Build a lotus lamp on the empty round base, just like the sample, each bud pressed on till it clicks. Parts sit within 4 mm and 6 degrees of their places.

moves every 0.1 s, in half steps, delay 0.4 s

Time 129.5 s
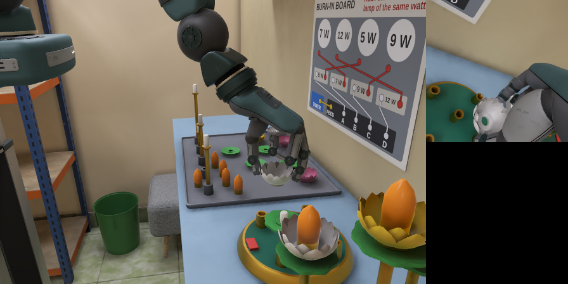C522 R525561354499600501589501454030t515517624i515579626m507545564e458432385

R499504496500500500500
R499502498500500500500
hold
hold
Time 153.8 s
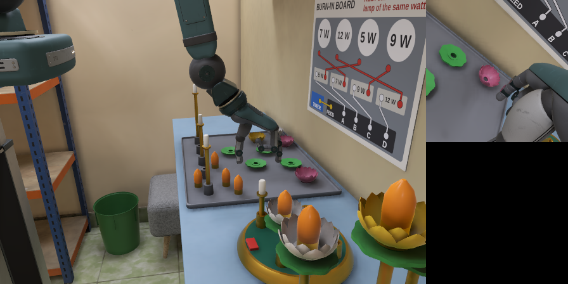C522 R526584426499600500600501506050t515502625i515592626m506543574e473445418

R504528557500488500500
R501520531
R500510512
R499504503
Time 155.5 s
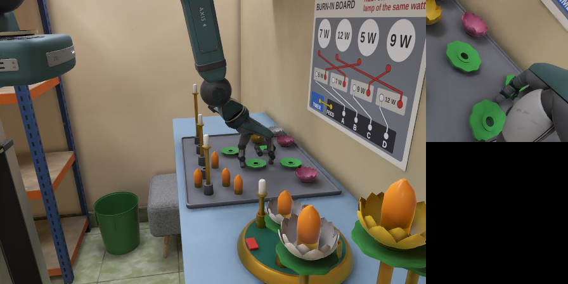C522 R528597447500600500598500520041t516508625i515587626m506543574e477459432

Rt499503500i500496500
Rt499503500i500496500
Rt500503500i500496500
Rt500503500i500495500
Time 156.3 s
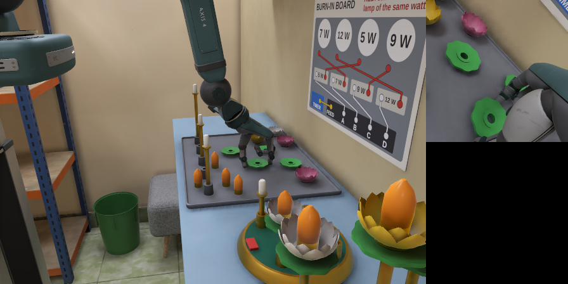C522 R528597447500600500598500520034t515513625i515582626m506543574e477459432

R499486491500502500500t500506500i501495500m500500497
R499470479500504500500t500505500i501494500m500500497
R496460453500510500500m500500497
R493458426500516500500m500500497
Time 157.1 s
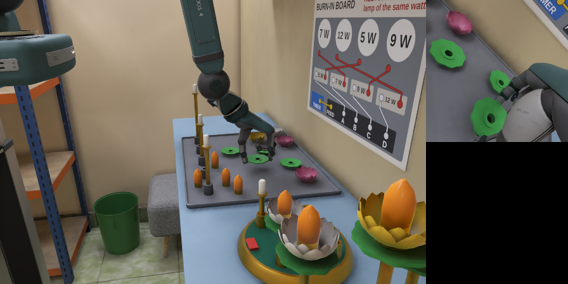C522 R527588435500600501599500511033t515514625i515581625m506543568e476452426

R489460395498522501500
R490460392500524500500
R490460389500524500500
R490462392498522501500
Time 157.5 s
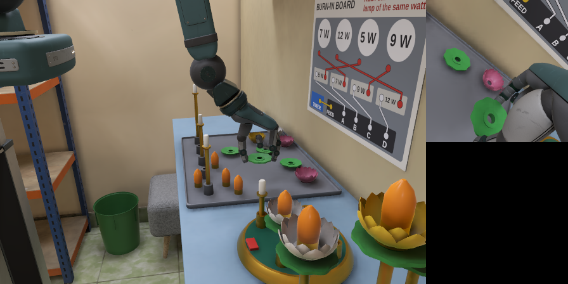C522 R525579415500600500600500496033t515514625i515581625m506544567e472442413

R490466392498522501500
R489470395500522500500
R491478413500518500500
R492490436498512501500
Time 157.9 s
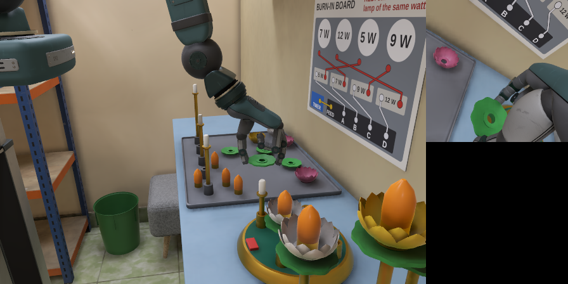C522 R523571393500600500598500479033t515514625i515581625m506544567e466435401

R496500464498506501500
R498506487
hold
R499502498
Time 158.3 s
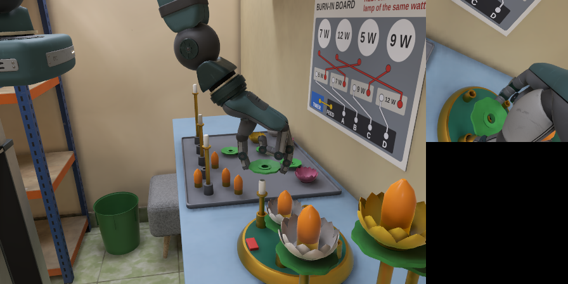C522 R522566375500600501594500466033t515514625i515581625m506544567e461432393

hold
hold
hold
R497502502
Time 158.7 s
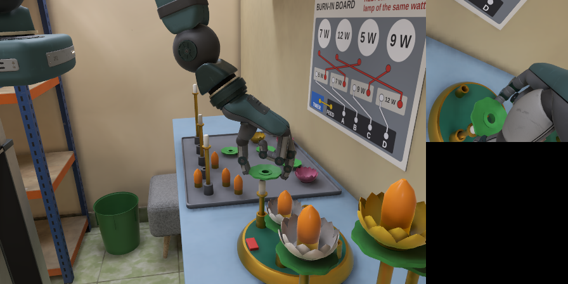C522 R521567373499600500594501465033t515514625i515581625m506544567e461433392

R492506503
R492508503
R496508501
R498510501
R500510500
R500510500
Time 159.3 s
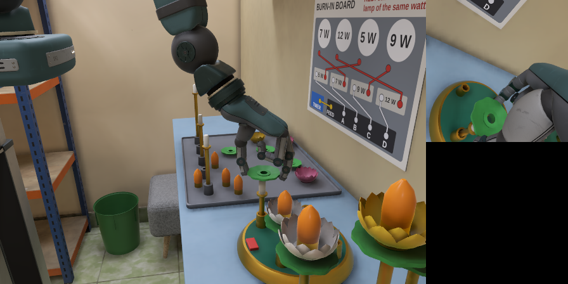C522 R520568374499600500594501465033t515514625i515581625m506544567e462433392

R500510500
R500510500
R500510500
R500510500
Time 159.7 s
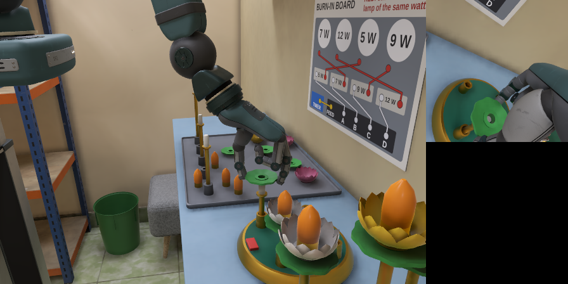C522 R520570374499600500594501465033t515514625i515581625m506544567e463435391

R500510500
R500510500
R500510500
R500510500
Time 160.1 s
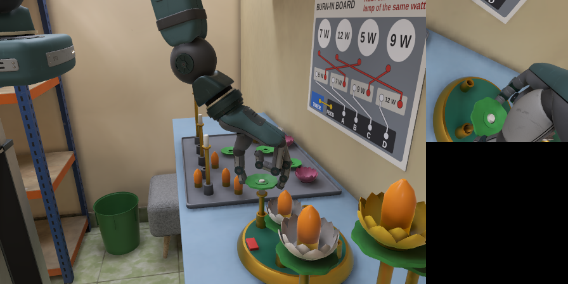C522 R520572374499600500594501465033t515514625i515581625m506544567e464437391

R500508500
hold
hold
R500498500i500496500
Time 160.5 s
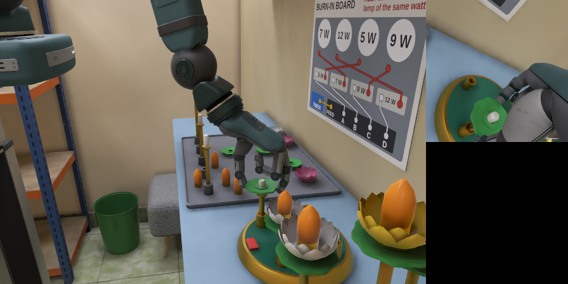C522 R520574374499600500594501465033t515514625i515581625m506544567e465439390

Rt500502500i500498500
R500498500t500499500i500501500
R499496503t500497500i500503500
R505492508500498500500t500495500i500505500
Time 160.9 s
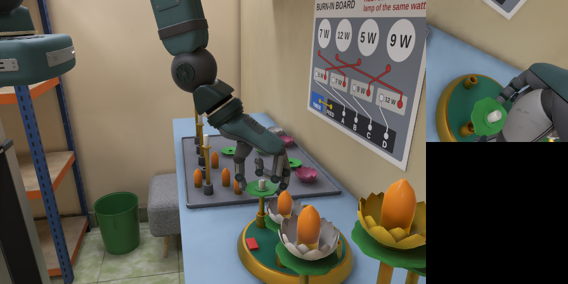C522 R520575374499600500594501465033t515514625i515581625m506544567e465439390

R512492518500496500500t500489500i500510500m500499503
R528500539500490500500t500491500i500507500m500499505
R546508560500484500500m500500506
R556514576500482500500m500500504
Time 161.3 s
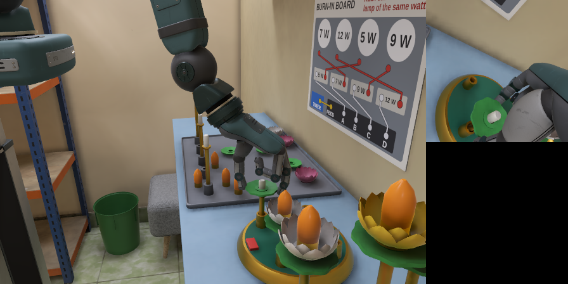C522 R520574374499600500594501465036t515512625i515583625m506544567e465438391

R559518583501482497500m500500503
R560520585501480497500
R561522587500480500500
R561524587500482500500
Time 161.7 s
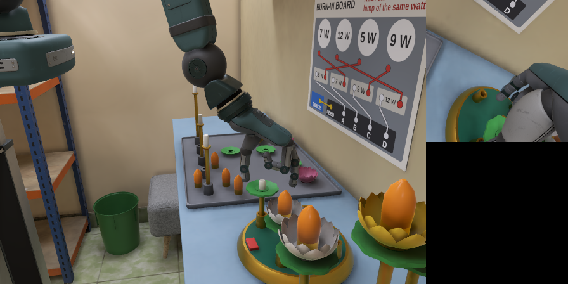C522 R528575384499600500597501474049t515503625i515591625m506544572e469441398

R560524585502484499500
R559526583501484497500
R555526581501486497500
R545526566502488499500
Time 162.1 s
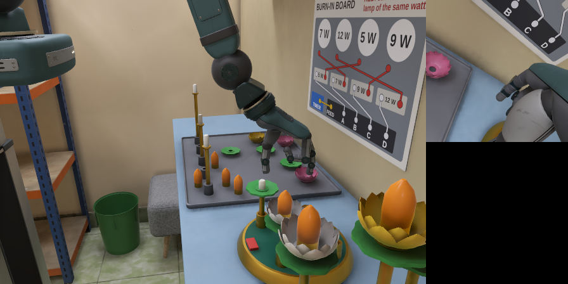C522 R543580404499600500599500490049t515503625i515591625m506543574e475449408

R532522546500492500500
R516516525
R504510509
R499504503
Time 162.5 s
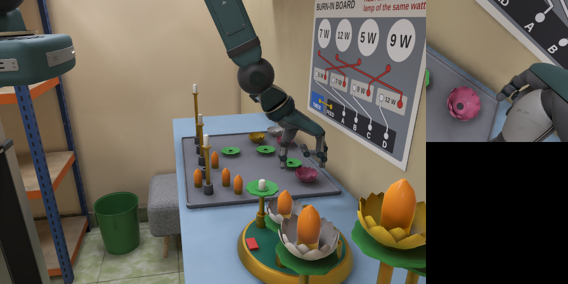C522 R554586421500600500600500501049t515503625i515591625m506543574e479459416

R500502500
hold
hold
R500508500t500504500i500495500
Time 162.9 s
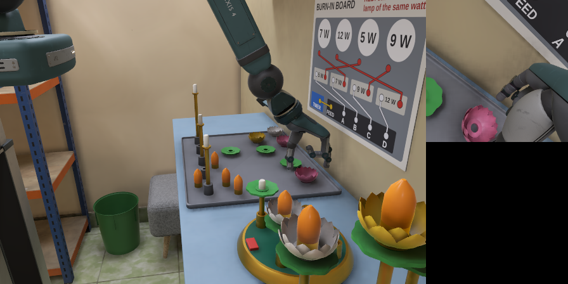C522 R556589424500600500600500502049t515503625i515591625m506543574e480462418

R500516500
R500520500i500495500
R500520500t500503500i500495500
R497518499t500503500i500495500
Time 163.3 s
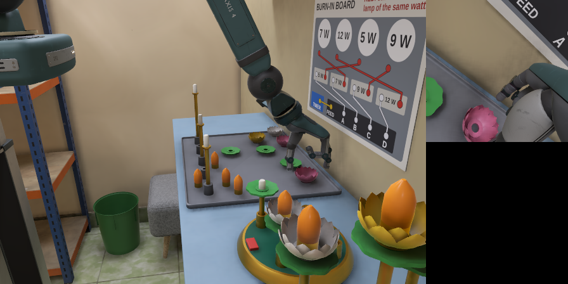C522 R556590424500600500600500502048t515503625i515590625m506543574e480463418

R498512501t500503500i500495500
R500504500t500503500i500495500
Rt500503500i500495500
Rt500503500i500495500
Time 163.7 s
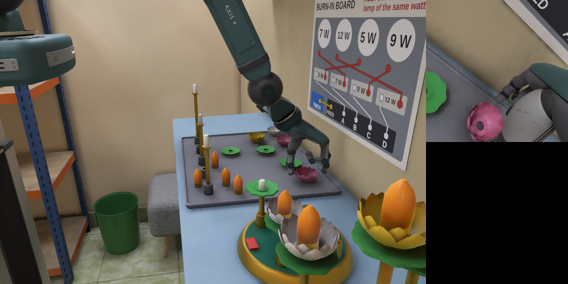C522 R556594424500600500600500502040t515507625i515583625m506543574e481466418

Rt500503500i500495500
Rt500504500i500495500
Rt500502500i500497500
Rt501506499i501494499m500500498
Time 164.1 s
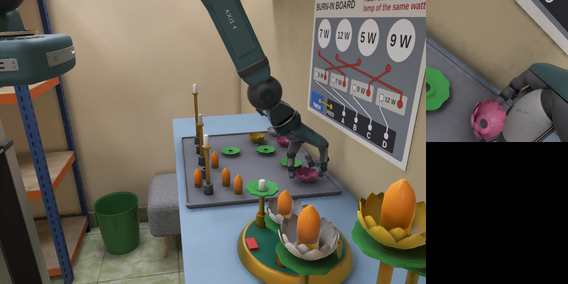C522 R556594424500600500600500502035t515510625i515578625m506543574e481467418

Rt501511499i501490498m500500497
Rm500500497
Rt500512499i501489498m500500497
R500498500m500500497
R497486495m500500497
R491472487500502500500m500500497
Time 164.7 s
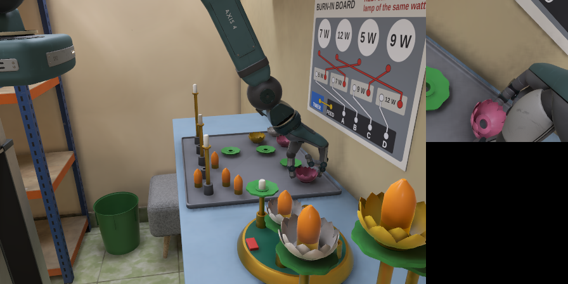C522 R556594424500600500600500502032t515512624i515575625m506543572e481467418

R479462471500506500500
R465460454500508500500m500500497
R458456439500510500500
R453454431500514500500m500500497
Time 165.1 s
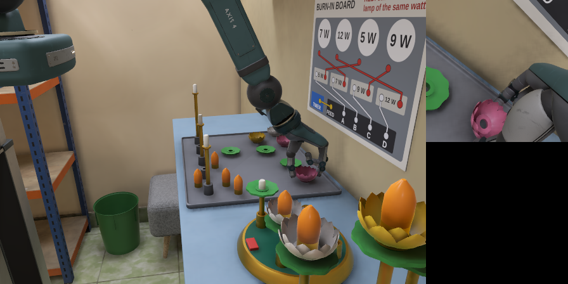C522 R556592423500600500600500502032t515512624i515575625m506543568e480464417

R450454427500514500500
R450456427498514501500
R449456426499514503500m500501499
R449456426501516502500
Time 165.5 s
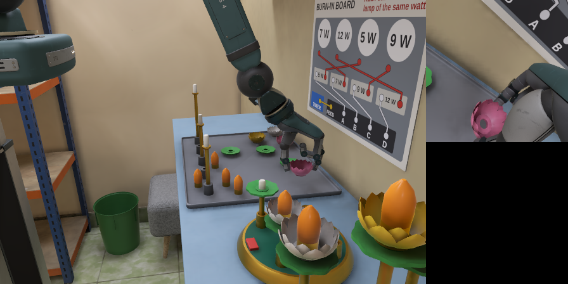C522 R547582410501600500600499493032t515512624i515575625m506544565e476451411

R448458424500518500500
R447460422498516501500
R448462424499516503500
R451466429501516502500
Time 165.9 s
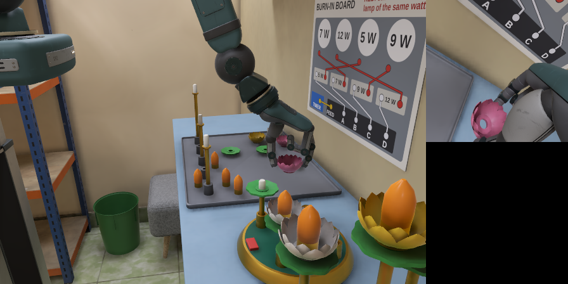C522 R536572395501600500598499482032t515512624i515575625m506544563e469440403

R462476441500514500500
R472488456500510500500
R485500477
R495506492
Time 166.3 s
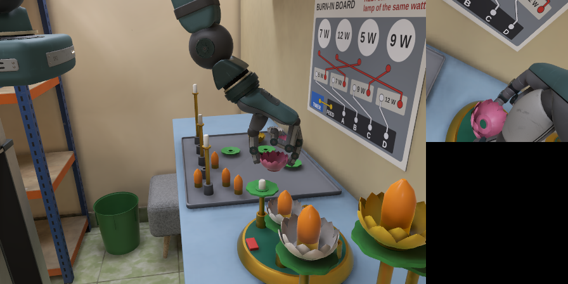C522 R526564381500600500596500471032t515512624i515575625m506544563e461431395

R499506496
hold
R499500498500500500500
hold
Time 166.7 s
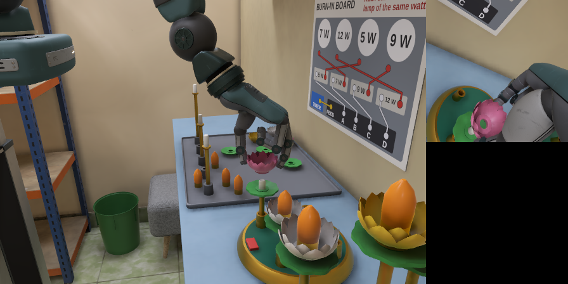C522 R521563374501600500594499465032t515512624i515575625m506544563e459430393

hold
R501504502
R501510502
R501512502
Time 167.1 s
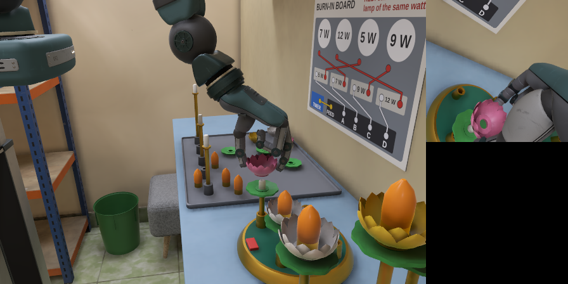C522 R521563373501600500594499465032t515512624i515575625m506544563e459430392

R500510500
R500510500
R500512500
R502512499
R502510499
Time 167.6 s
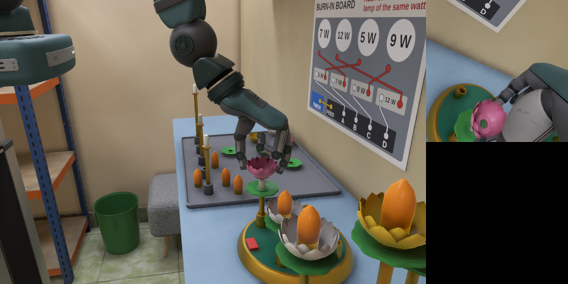C522 R521565373500600500594499465032t515512624i515575625m506544563e460431392

R500510500
R500510500
R500510500
R500510500
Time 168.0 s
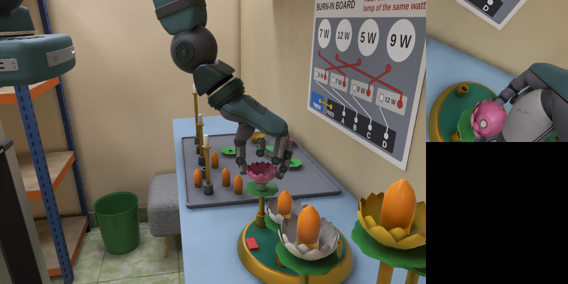C522 R521567373500600500594499465032t515512624i515575625m506544563e462433391

R500506500
hold
hold
Rt500507499i500494499
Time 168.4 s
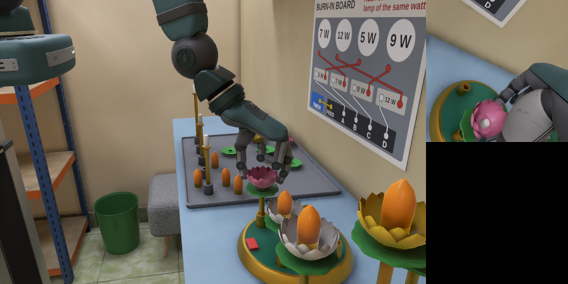C522 R521570373501600500594499465032t515512624i515575625m506544563e463435391

Rt500501500i500499500
R500498500t500498500i500502500
R500494500t500496500i500504500
R498482504t500495500i500508500m500500502
R498466511500498500500m500499506
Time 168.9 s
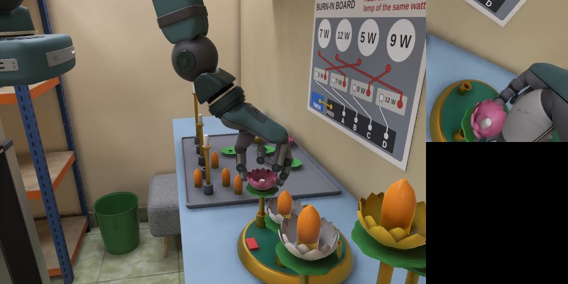C522 R521570373501600500594499465033t515511624i515576625m506544563e463435391

R491448527500494500500t500501500m500498507
R485436543500492500500m500499507
R480430558498486501500m500500505
R475430568495480503500m500501504
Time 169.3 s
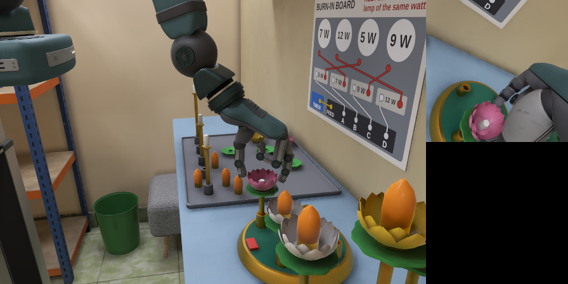C522 R521565375501600500594499466041t515507624i515583625m506544567e461432392

R470432575494476502500
R466440579494474502500
R461456587494472502500
R457476592494470502500
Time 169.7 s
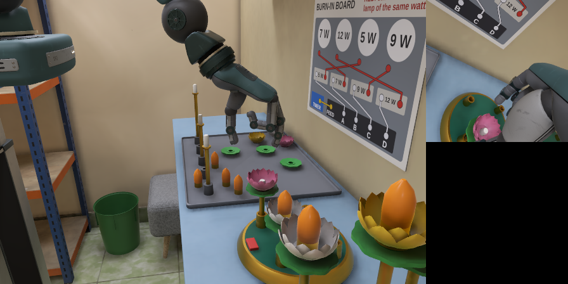C522 R516549388500600497598499478039t515509624i515584625m506543573e451419401

R452506588494470502500
R451536582494472502500
R455562567494474502500
R460580552494478502500
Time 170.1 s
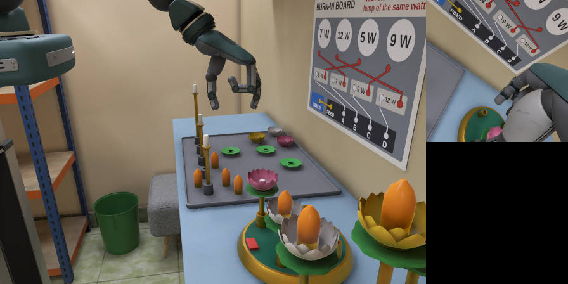C522 R506542405501600491600499499039t515509624i515584625m506544574e440410410

R464592540496482501500
R467596531494484499500
R471596521497488499500
R475594516497492499500
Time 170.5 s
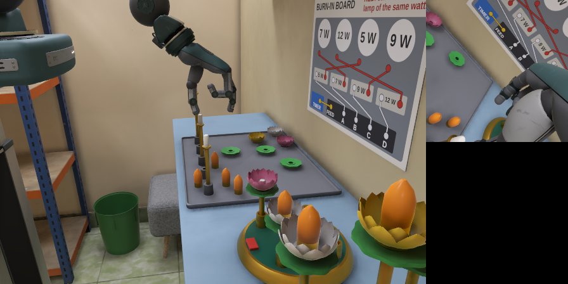C522 R497556418502599487598500518039t515509624i515584625m506544574e448415415

R480578510
R486558504
R492534503
R497516502500500500500
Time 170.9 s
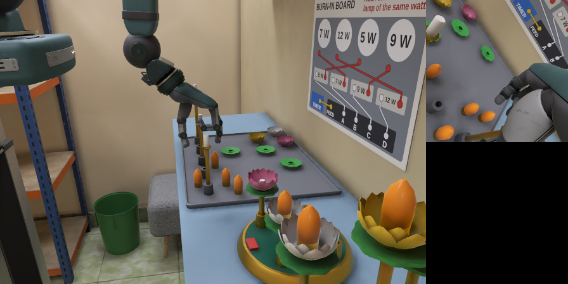C522 R491575421504599484597500525039t515510624i515584625m506544574e466434419

hold
hold
hold
R500512500t500505500i500495500
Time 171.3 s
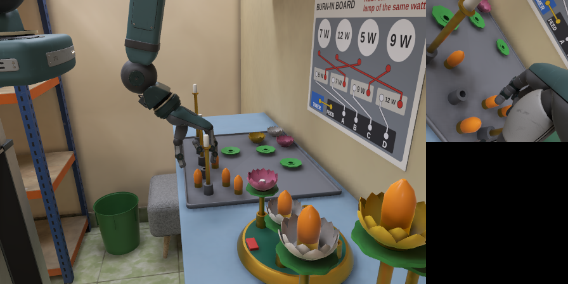C522 R489583422504599484597500526039t515510624i515584625m506544574e472443420

R500524500
R503530501i500495500
R500532500t500504500i500495500
R500526500i500495500
R500516500t500504500i500495500
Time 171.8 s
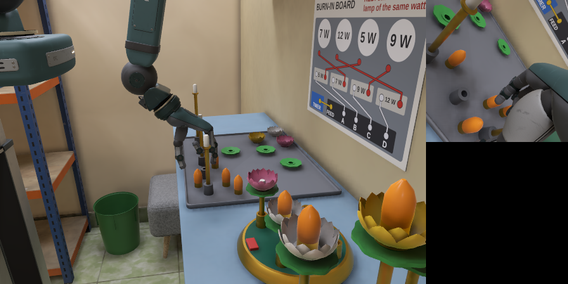C522 R489585422504599484597500526036t515511624i515582625m506544574e474446420

R500508500t500504500i500495500
Rt500504500i500495500
Rt500504500i500495500
Rt500504500i500495500
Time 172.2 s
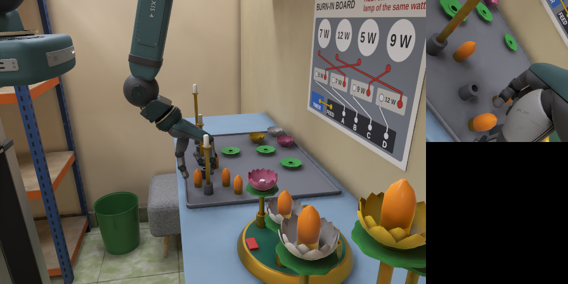C522 R490591422504599484597500526028t515516624i515576625m506544574e476452420

Rt500504500i500495500
Rt500504500i500495500
Rt500504500i500495500
Rt500504500i500495500
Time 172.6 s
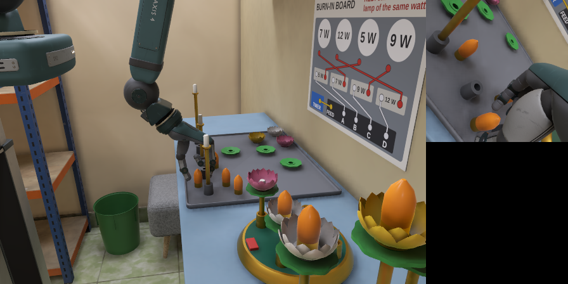C522 R490592422504599484597500526021t515520624i515570625m506544574e477452420

Rt500504500i500495500
Rt500504500i501495500
Rt500505500i501495500
Rt500502499i500497499
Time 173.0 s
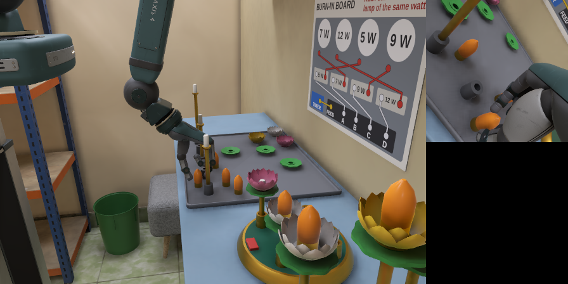C522 R490592422504599484597500526014t515525624i515564625m506544574e477452420

Rt501508498i501492497m500500498
Rt501514496i502486495m500500497
Rt501516496i502485495
Rt501516496m500500497
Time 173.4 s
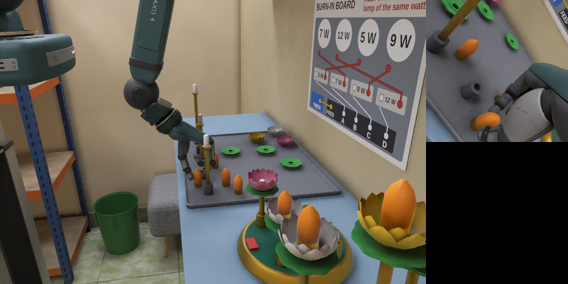C522 R490592422504599484597500526009t515528625i516561626m506544574e477452420

Rm500500497
Rm500500497
R500496500i503485494m500500497
R500474500
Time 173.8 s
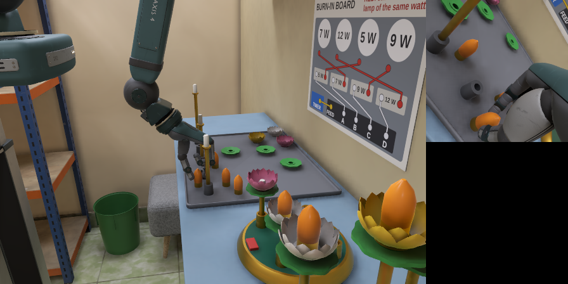C522 R490592422504599484597500526007t515529624i516559625m506544570e477452420

R502446499m500500497
R503418498
R504402495500502500500i502485495m500500497
R508396490500504500500
R512394485500504500500
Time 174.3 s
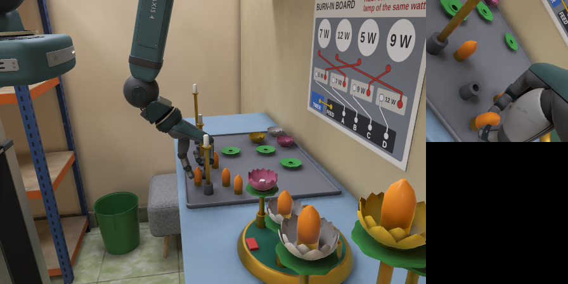C522 R490588422504599484597500526007t515529624i516559625m506544567e474446420

R515394483500506500500t502516495m500501498
R519396478501506502500
R523398473499508503500
R527400468500508500500
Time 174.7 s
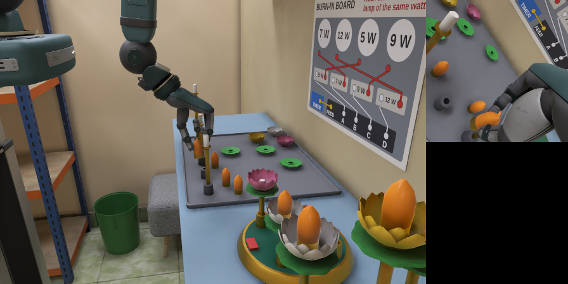C522 R491566421504599484597500524007t515529624i516559625m506544564e457423418

R534404464500510500500
R538406459500510500500
R542412451500512500500
R545418445500512500500
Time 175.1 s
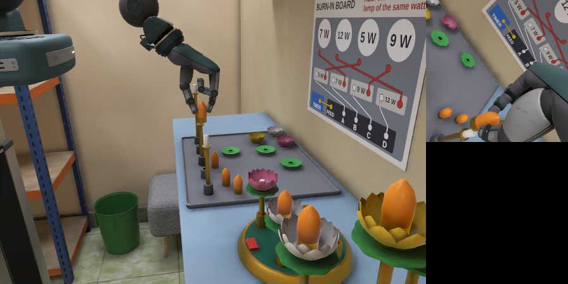C522 R496541415503599484598500518008t515529624i516559626m506545563e434407415

R550428437498514501500
R554440429500514500500
R560460420500516500500
R561486415500516500500
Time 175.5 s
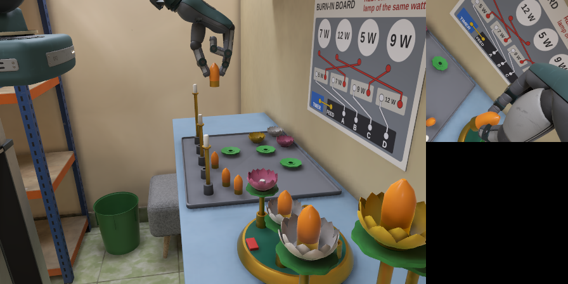C522 R504523407502599484599500511008t515529624i516559626m506545563e420401413

R554526417500514500500
R542560425499512498500
R528584441499510498500
R512598456499508498500
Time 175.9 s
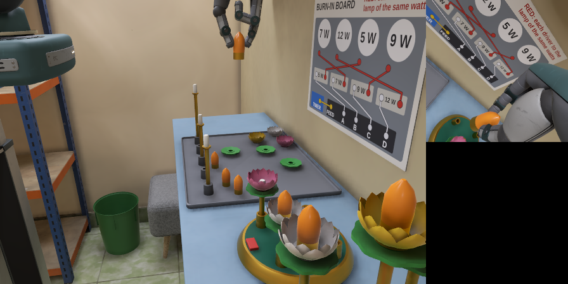C522 R516512392500599484600500499008t515529624i516559626m506545563e424403410

R500604471t503515496
R492608481499504498500
R488608489
R484604494
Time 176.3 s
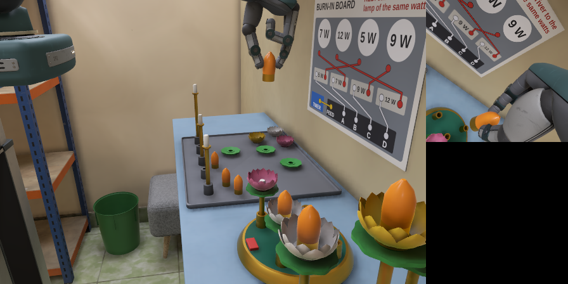C522 R525529377498599485599501489008t515529624i516559626m506545563e440411402

R484586498
R488562500
R493536500
R497516499
